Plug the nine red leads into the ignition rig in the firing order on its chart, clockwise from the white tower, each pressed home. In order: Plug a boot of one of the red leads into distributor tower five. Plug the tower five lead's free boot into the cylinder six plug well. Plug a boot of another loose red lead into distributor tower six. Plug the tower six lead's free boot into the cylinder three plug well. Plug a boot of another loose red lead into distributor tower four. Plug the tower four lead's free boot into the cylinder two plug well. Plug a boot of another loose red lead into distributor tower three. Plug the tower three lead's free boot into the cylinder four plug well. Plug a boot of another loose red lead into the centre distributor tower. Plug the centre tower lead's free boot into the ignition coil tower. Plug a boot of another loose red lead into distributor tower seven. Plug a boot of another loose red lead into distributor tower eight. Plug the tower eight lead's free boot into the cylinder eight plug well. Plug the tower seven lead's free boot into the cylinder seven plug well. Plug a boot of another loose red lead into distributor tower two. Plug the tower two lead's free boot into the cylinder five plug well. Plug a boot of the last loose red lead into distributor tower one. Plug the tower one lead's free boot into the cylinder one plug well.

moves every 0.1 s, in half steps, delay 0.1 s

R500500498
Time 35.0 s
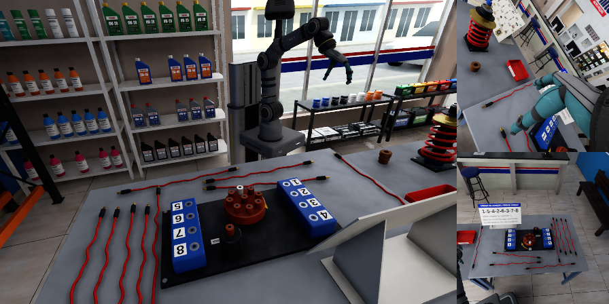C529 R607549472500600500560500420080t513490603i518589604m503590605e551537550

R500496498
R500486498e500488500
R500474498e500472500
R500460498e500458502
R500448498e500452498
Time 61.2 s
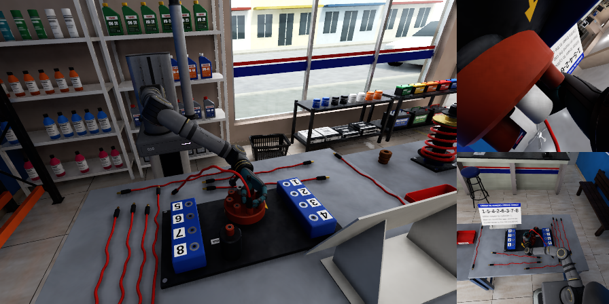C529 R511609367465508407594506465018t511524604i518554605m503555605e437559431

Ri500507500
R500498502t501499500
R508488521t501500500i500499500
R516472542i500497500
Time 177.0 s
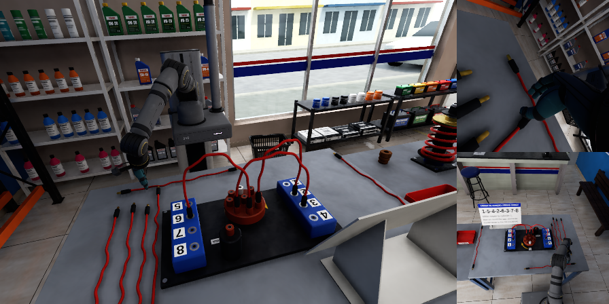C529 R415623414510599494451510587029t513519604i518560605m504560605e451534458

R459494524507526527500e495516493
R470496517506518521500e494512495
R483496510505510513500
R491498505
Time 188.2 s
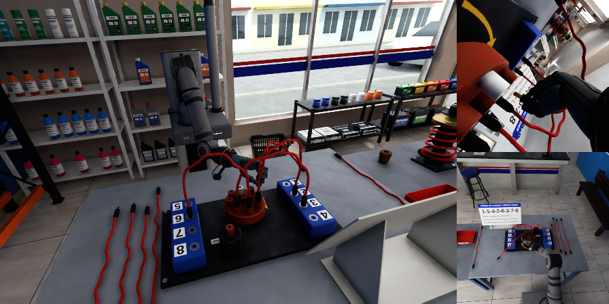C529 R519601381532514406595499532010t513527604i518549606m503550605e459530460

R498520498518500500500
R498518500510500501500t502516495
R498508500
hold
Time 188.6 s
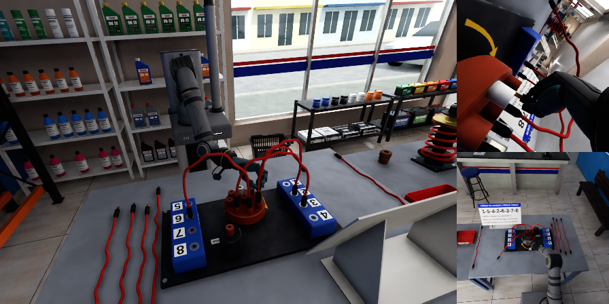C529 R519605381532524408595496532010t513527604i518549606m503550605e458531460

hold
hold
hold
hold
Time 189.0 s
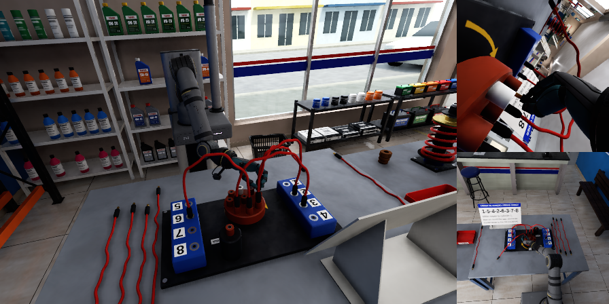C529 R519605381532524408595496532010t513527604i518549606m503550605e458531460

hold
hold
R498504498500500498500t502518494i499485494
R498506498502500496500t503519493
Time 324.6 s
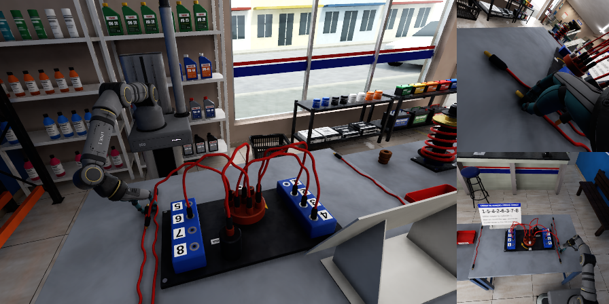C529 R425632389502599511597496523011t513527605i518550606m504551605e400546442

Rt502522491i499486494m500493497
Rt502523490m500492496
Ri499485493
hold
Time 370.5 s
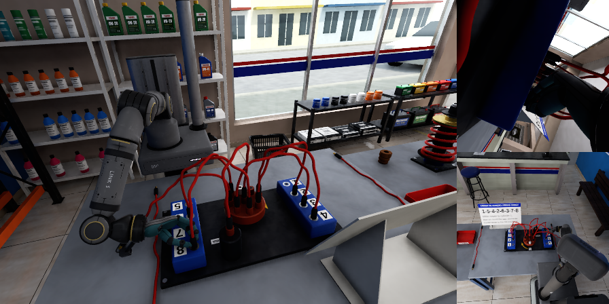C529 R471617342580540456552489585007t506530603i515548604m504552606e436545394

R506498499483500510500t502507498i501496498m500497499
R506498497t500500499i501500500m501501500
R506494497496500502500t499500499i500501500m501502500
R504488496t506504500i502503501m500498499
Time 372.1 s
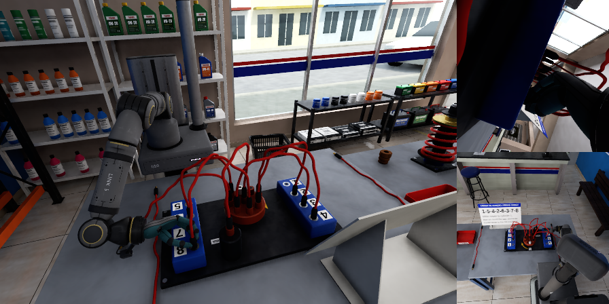C529 R471617341582539458551484584009t507530604i517550605m504554606e435547393

R502506500491500507500t504518494i500488496m500489496
R504504498491500507500t505519493
R504504498493500507500t505521492i499488495
hold
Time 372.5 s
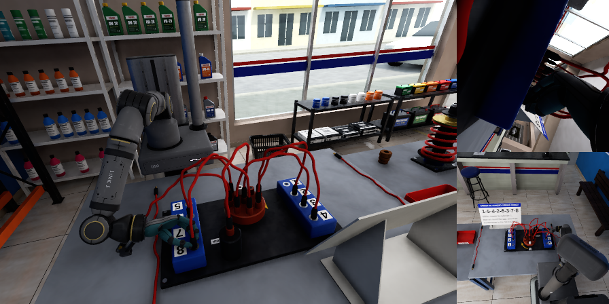C529 R471617341580540456552489585009t507529604i517549605m503553606e437545394

Rt505523490i500487494m501489495
hold
Rt505525489i500486494m501488495
R502504498498500502500
R504502498491500505500t505527488i499485493
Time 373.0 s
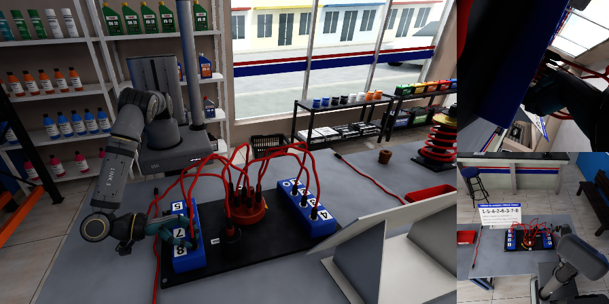C529 R472617341580540455552491585008t508529604i517549604m503552606e437544394

R504498498485500508500t504521492i500488495m501491496e519482508
R504498498487500509500t501507498i500496499m500497499
Rt499500500i500501500m500501500
Rt499499500m500502500
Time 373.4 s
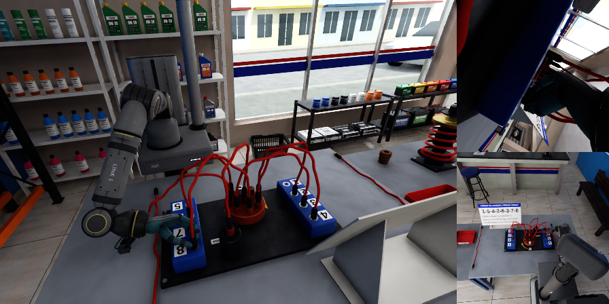C529 R472616341578540452552499585010t509528605i518549604m503552606e439542395

R502500498t499499500i500502500m500503500
Rt499499499i500502500m500503500
Rt500494499i500506500m500505500
Rt502491499i500511500m500505499
Rt503492500i500509501
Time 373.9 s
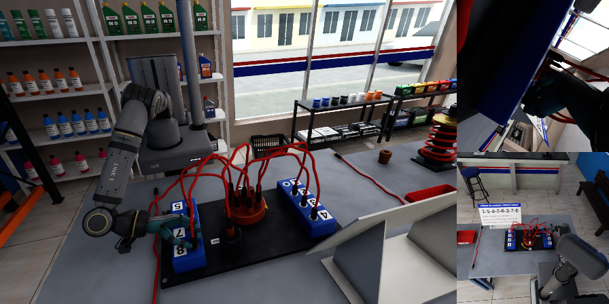C529 R472616341578540452552500585017t508525604i518553604m503556606e440541395

Rt503497501i500504501
R496498502i500499500
R483486510t502501500i500498500
R466470520
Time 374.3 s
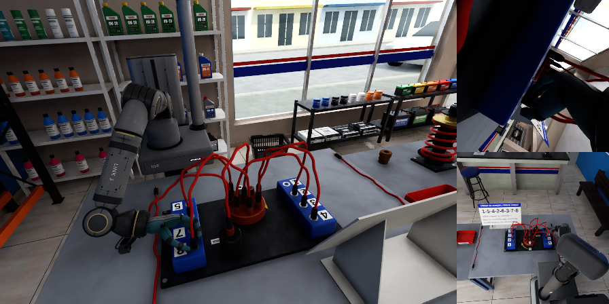C529 R472616341578540452552500585029t511518605i518561605m503560605e440541395

R451452529
R446440532
R453440529
R463448524
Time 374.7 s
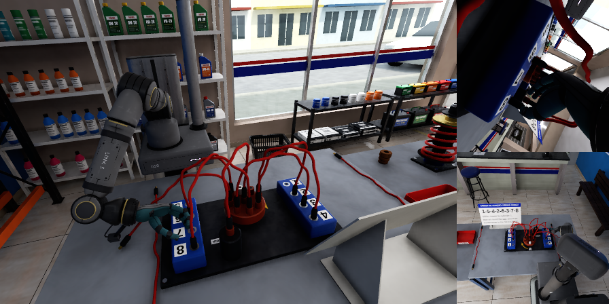C529 R464609346578540452553500585028t513519604i518559605m503560605e438534398

R478468514
R489486507
hold
hold
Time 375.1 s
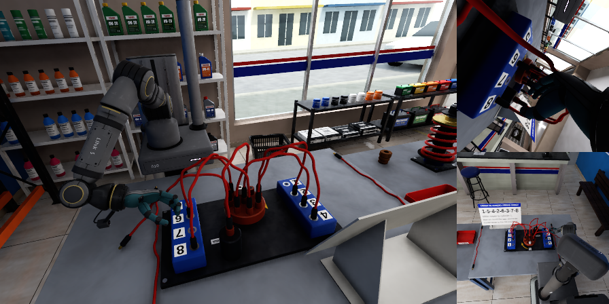C529 R459602349578541452553500585028t513519604i518559605m503560605e436528401

hold
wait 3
R494494499498502502500
R484486498495508506500e486478515
R470476501491512511500e475458527
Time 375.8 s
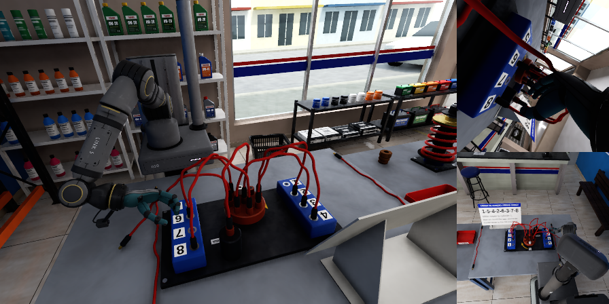C529 R459601349577541451553501585028t513519604i518559605m503560605e436528401

R457468505488516515500e463442540
R449460510484518520500e460432554
R444458518481518526500e460424572
R439456528478518532500e462424588
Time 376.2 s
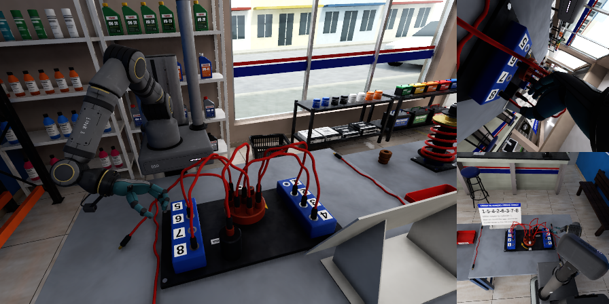C529 R450595350567543440561514578028t513519604i518559605m503560605e430518408

R436456535476516538500e469426603
R435458541473514541500e478434612
R437464545473512545500e489444616
R441470546475512546500e502456613
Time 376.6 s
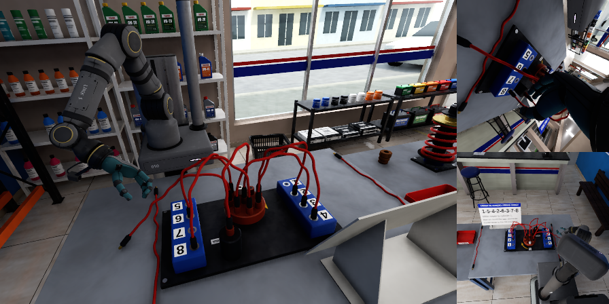C529 R438588356549546426562541566028t513519604i518559605m503560605e424504426

R445476544477510546500e511468602
R451482539482508540500
R461488530484506534500
R472492519489504525500
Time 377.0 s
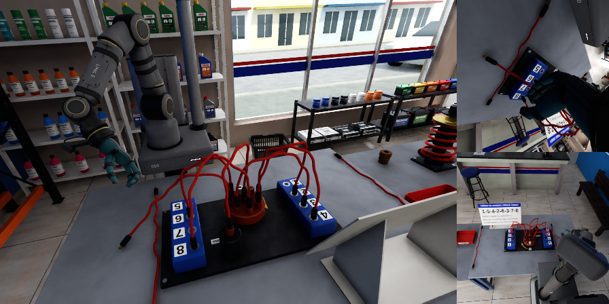C529 R427583364531545416551566555028t513519604i518559605m503560605e425498446

R485494510494502515500
hold
hold
hold
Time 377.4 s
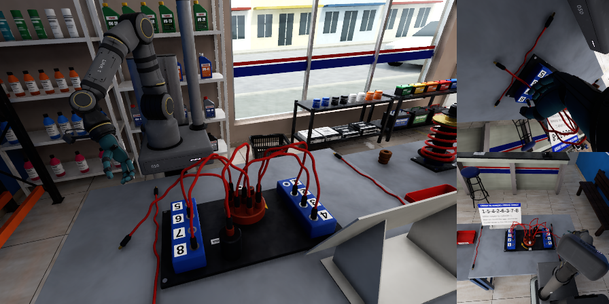C529 R424582366526544414545573551028t513519604i518559605m503560605e427497453

R500536498
R500574498
R500600498
R500602500e472518423
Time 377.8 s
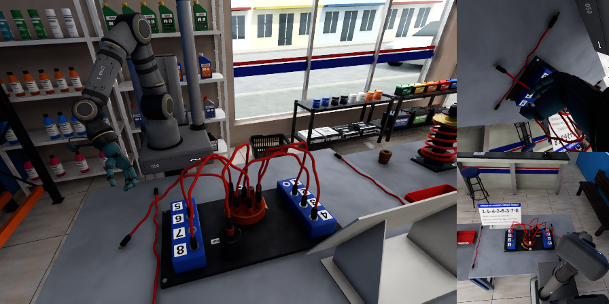C529 R424591366526544414545573551028t513519604i518559605m503560605e426497448

R500600502e468524422
R498598502e464532422
R500600500502500500500
R500594500
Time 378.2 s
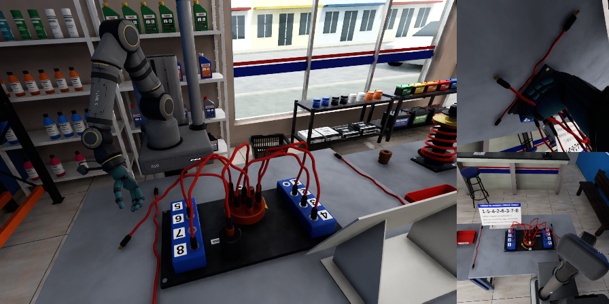C529 R424610366526544414545573551028t513519604i518559605m503560605e420501433

R500564500
hold
hold
hold
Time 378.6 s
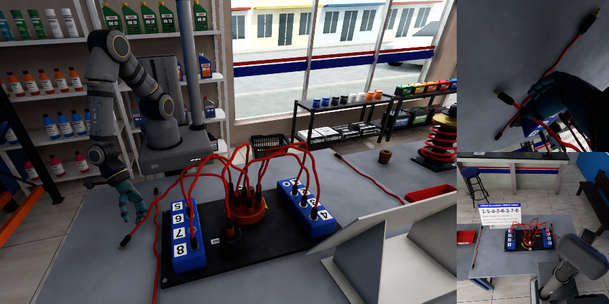C529 R424620366526545415545573552028t513519604i518559605m503560605e416507423

R500500500
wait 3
R489514487500504498500
R483528474500510498500
R478536463500512498500
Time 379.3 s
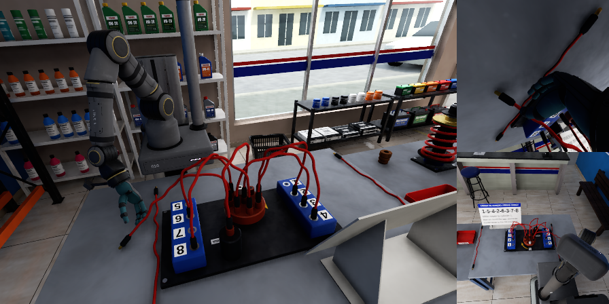C529 R424622365525545414546572551028t513519604i518559605m503560605e415508422

R482536460500512498500
R490530463
R498524468500506500500
R500512480
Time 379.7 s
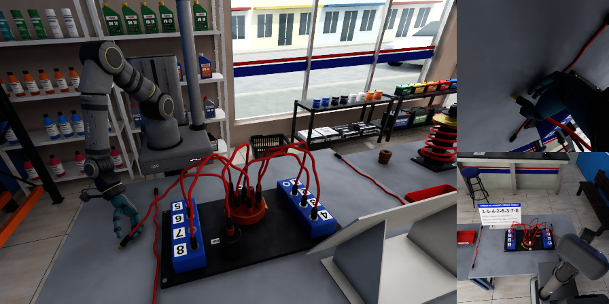C529 R421628358520545413550571548028t513519604i518559605m503560605e412514415

R501504492500502500500
hold
Ri500502500
hold
Rt500502500i500499500m500498500
Rt500504500i500497500m500495500
hold
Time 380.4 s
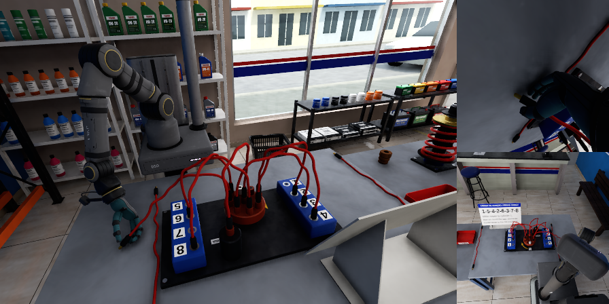C529 R421629356519545413551571548026t513520604i517558605m503559605e412516414

Rt500504500i500497500m500495500
Rt500504500i500497500m500495500
Ri500497500m500495500
Rt500503500i500497500m500495500
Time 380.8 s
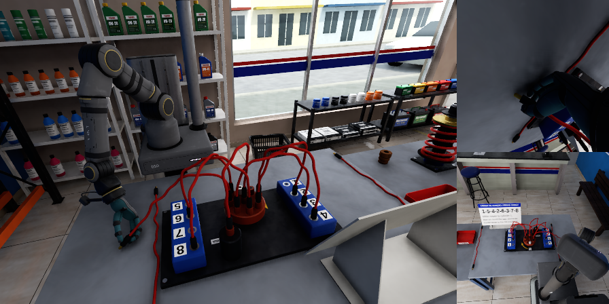C529 R421629356519545413551572548016t513525604i517554605m503552605e412516413

Rt500501500i500497500m500495500
Rt500499500i500497500m500501500
Ri500496500
Rm500501499
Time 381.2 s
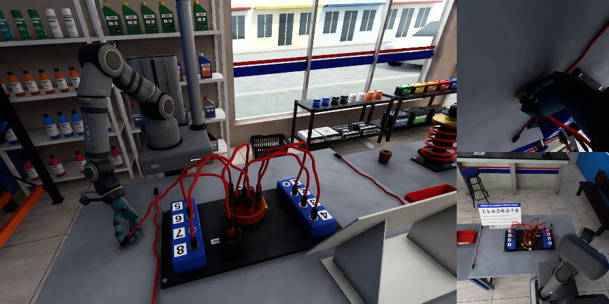C529 R421629356519545413551572548014t513524605i517551605m503551606e412516413

Rt500506499i500499499m500497499
Rt501515496i500495498m500494498
Rt501517495i500493497m500494498
Ri500491497m500494498
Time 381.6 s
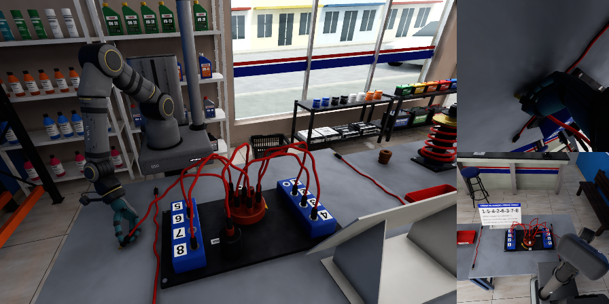C529 R421629356519545413551572548011t513526604i517550605m503550605e412516413

Rm501493497
Rt501515495i499491496
hold
Rt501516494
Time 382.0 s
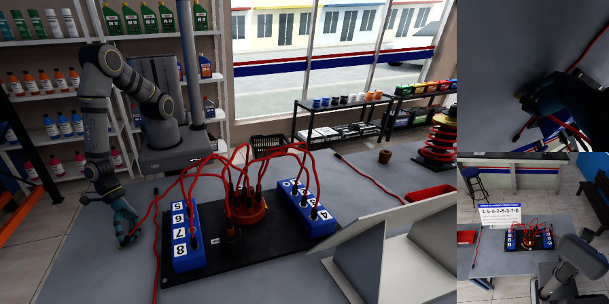C529 R421629356519545413551572548010t513527604i517549604m504549605e412516413

Ri500491497
R500496498t501517494i500490497m500493497
R500474498502496498500
R500448498505492494500i499489496m500492497
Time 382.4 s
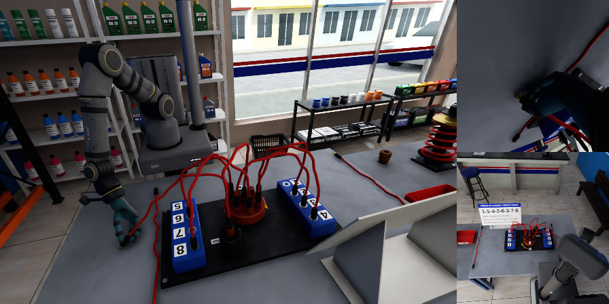C529 R421629356519545413551571548010t513527604i518549605m504550605e412516414

R502426496511486487500t502518494
R505418494516480482500t502519493
R505422494520474480500t502520492i500488495m500492496
R507430495522472478500
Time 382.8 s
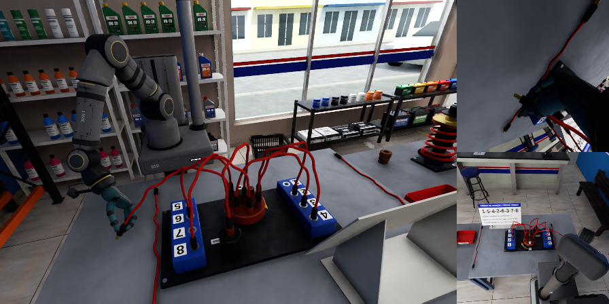C529 R422615356531549419551563558009t514527604i517549605m504549605e415510419

R511442493522472478500
R519452494522472478500
R527462493520472478500
R535470492520472478500
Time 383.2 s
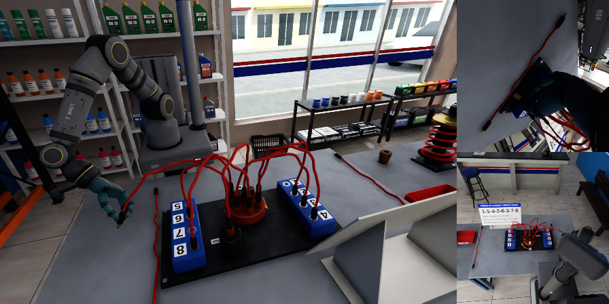C529 R425605355552554434547547575009t514527604i518549605m503549605e416511418

R543478491520472478500
R549484491522472478500
R553492492522472478500
R559496490521472476500
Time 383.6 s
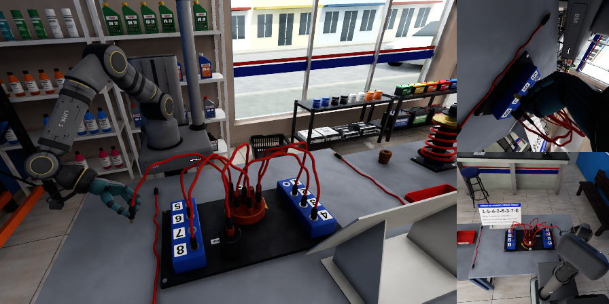C529 R433601354569554452537530588009t514527604i518549605m503549605e416516412

R565502491521472476500
R573504492520472478500
R583508493520474478500
R595510494518476480500
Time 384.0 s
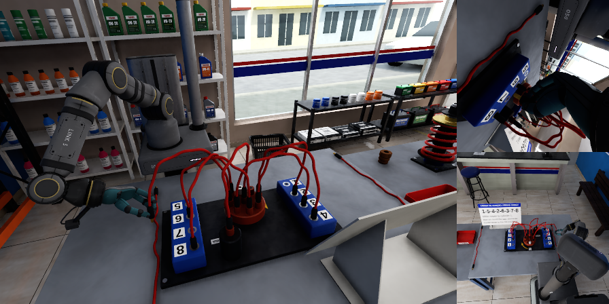C529 R447601354583548474523512596009t514527604i518549605m503549605e417526403

R597518498516480484500
R590524502511486487500
R570530502507492493500
R550530499502496496500t500519493m501491496
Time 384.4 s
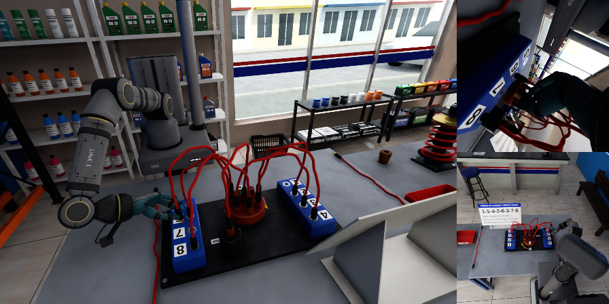C529 R464605354590541489512501599009t514527604i518549605m503549605e422536397

R528522499
hold
hold
hold
